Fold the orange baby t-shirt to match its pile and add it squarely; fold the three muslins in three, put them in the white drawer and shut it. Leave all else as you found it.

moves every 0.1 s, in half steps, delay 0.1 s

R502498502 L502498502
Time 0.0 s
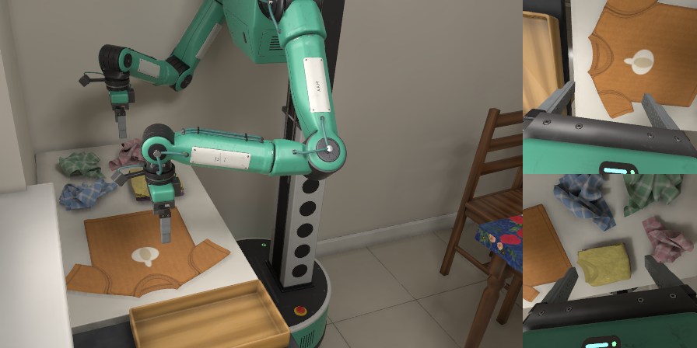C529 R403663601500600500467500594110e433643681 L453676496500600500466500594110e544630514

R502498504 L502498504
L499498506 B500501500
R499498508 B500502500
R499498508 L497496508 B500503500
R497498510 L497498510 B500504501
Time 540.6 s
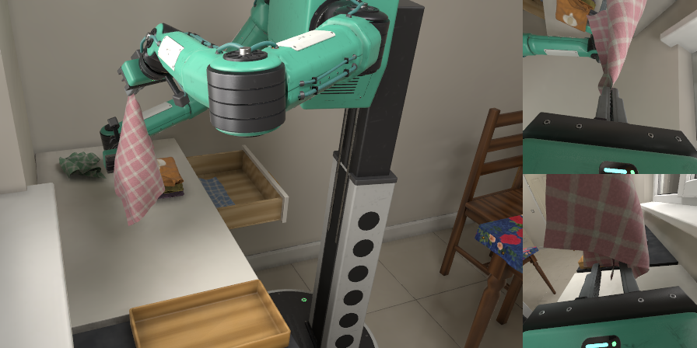C529 R432664530549508413413500451030e471641640 L432602523447564555429501430002e502557411

hold
R502498502500500500493
R502498502
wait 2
R502498500500500500492
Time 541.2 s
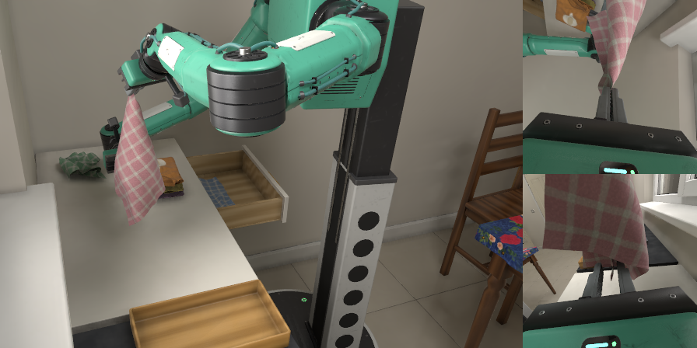C529 R432664530549508413413500451023e471641640 L432602523447564555429501430002e502557411

hold
R502498502500500500494
R502498502
R502498502500500500495
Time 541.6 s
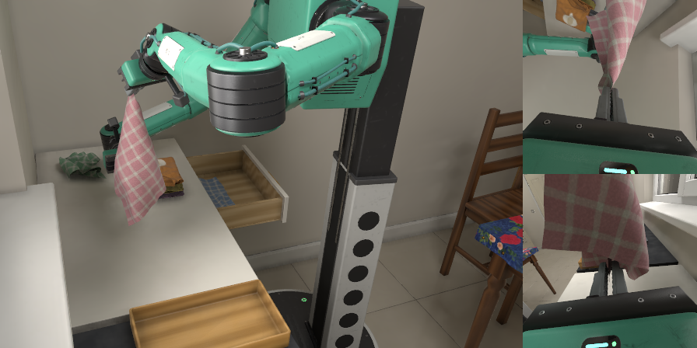C529 R432664530549508413413500451008e471641640 L432602523447564555429501430002e502557411

hold
hold
hold
hold
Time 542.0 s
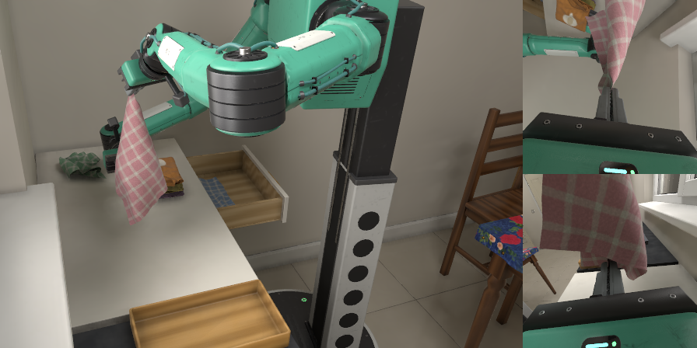C529 R432664530549508413413500451002e471641640 L432602523447564555429501430002e502557411

hold
R500494502505502505500 L503500494498488500500
R496490504511504509500 L504500486498476498500
R495488507513504510500 L506502483498470496500
R495488507513504510500 L506502481498468496500
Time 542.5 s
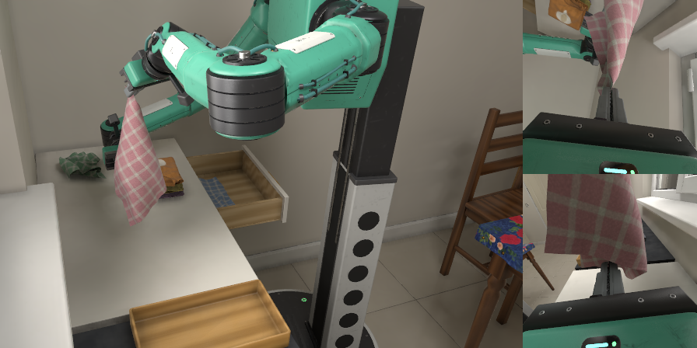C529 R431663530547515413412499452002e470640642 L432602521442565548437501422002e502558411

R495488505513504510500 L504502480496468496500
R493488507513504510500 L504500480496468496500
R495488507513502510500 L504502482498468496500
R495488507515502510500 L504502480498468496500
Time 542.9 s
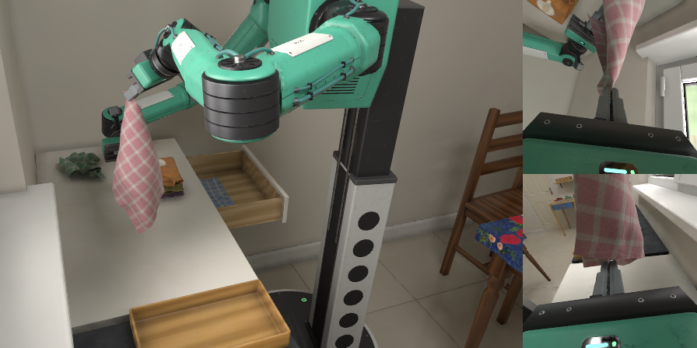C529 R429661531543526414411498455002e468638647 L432603517434568533456502410002e500560412

R495488505515504510500 L506502481496468496500
R495488505513504510500 L506502481496468496500
R495488507513504512500 L506502481498468496500
R493488507513504510500 L506502481498468496500
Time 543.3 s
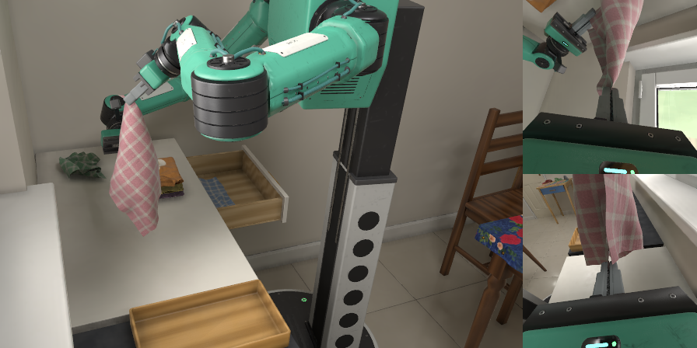C529 R428659532539538416410496456002e465634651 L433603513431570516478502402002e496561414

R493488507513504510500 L508502481496470496500
R495488507513502510500e477474511 L508502481496470496500
R495488507515502510500e477474511 L508502481496468496500
R493486507515504510500e479478508 L508502481498468496500
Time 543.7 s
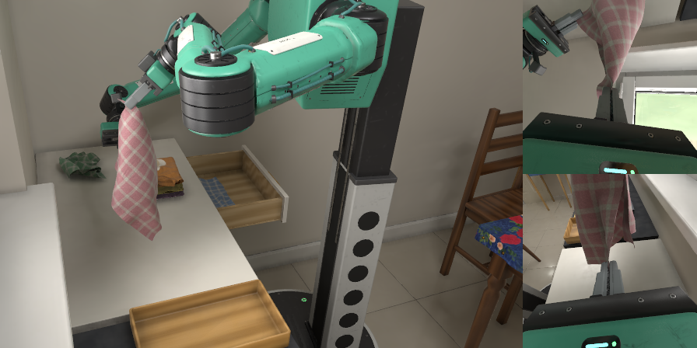C529 R427656534534549420409494458002e461629654 L434604508431573500501501400002e492561417

R493488505515504510500e479480506 L506508481501468494500e480498516
R491488505515504512500 L503514478505468495500
R491488505515504512500 L501516478507468495500
R489486505515504512500 L501516478507468495500
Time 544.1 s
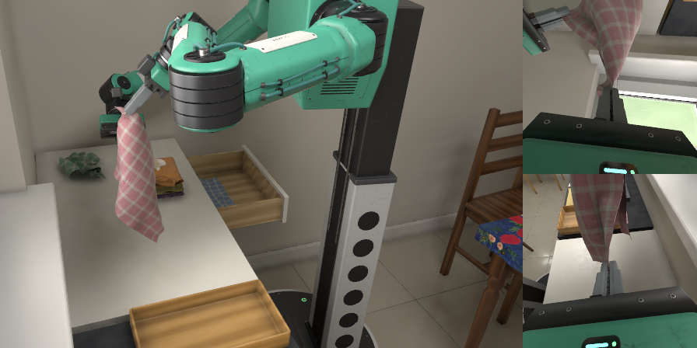C529 R424654535528560425409492460002e457625656 L435607504436576486524502403002e488561420

R491486505517504512500 L500516480507468495500
R491488505517504510500 L500516482507468495500
R489486505515504510500 L502516482509468495500
R489488505515504512500 L502516480507468495500
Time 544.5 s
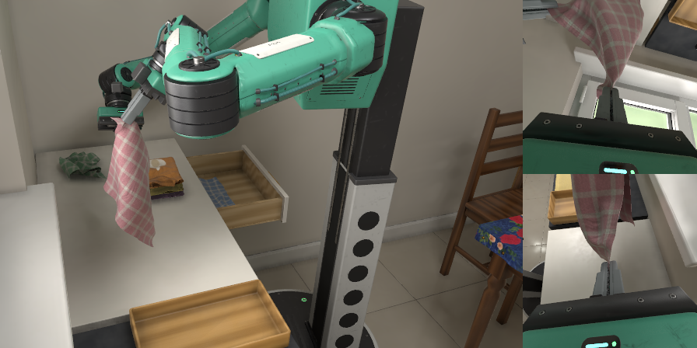C529 R422652536521570432408490462002e453620656 L434610500444579476546506411002e486564422

R489486507515504512500 L502518480507468495500
R491486505515504512500 L502518482507470495500
R489486507517504512500 L502516480507470495500
R489486505517504512500 L502516480507468495500
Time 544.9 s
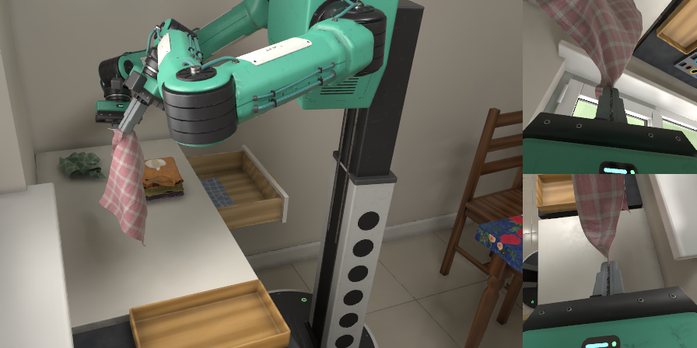C529 R419649537513578439408486463002e449616655 L434614496453583469565508424002e485568423

R489486505515504510500 L502516482508468497500
R491486505515504510500 L502516482508468497500e498498504
R489486507515504512500 L502516482507468495500e496482500
R489486507515502512500 L502516484507470495500e496492504
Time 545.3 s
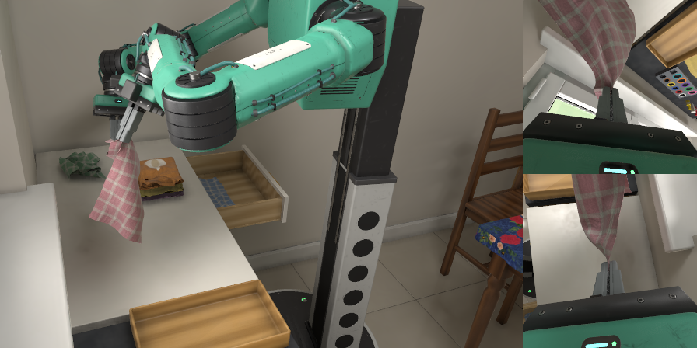C529 R417647538505586449408484464002e445612653 L434618491464586464581510442002e485570424

R491490505515502510500 L501524488512472499500e506514497
R492492501513504510500 L501532490516472504500
R494496499513504510500 L501534490518472504500
R494496501513504510500 L501534492517472506500
